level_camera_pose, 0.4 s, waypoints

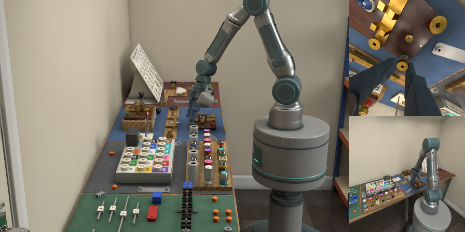R 78 803 2351, -27 96 -9, 31 0 -95, 23. Base. Camera 1626, 0 32 95, 100 1 0
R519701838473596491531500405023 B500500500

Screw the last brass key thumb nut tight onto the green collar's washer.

R519702838473596491531500405016
